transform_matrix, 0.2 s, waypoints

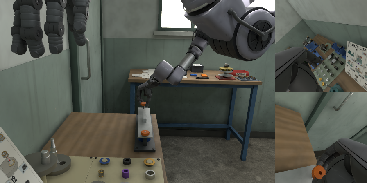R 152 -518 91, 0 -3 -100, 28 -96 3, 26, tips 15 25 124, 22 67 125, 5 66 125, -12 43 56, -28 40 51. L 679 185 465, 0 0 -100, -65 -76 0, 96, tips 15 12 123, 26 -105 124, 5 -106 125, -16 -106 122, -40 -102 103. Base. Camera 731 492 484, -45 -85 -27, -88 47 2
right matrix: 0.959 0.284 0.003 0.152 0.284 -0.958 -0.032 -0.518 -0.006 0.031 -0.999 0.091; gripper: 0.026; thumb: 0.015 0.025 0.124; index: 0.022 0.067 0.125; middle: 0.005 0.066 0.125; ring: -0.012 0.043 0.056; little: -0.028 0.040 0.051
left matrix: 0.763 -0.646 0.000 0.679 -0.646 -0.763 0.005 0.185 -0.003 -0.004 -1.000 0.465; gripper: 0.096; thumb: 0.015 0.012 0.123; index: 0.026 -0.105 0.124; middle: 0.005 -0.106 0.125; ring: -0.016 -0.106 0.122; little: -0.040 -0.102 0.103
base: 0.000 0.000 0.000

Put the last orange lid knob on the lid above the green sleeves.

right matrix: 0.959 0.284 0.012 0.152 0.285 -0.958 -0.039 -0.518 0.000 0.041 -0.999 0.087; gripper: 0.011; thumb: 0.018 0.053 0.115; index: 0.021 0.054 0.121; middle: 0.005 0.053 0.119; little: -0.027 0.040 0.051
left matrix: 0.760 -0.649 0.001 0.679 -0.649 -0.760 0.005 0.184 -0.002 -0.004 -1.000 0.465
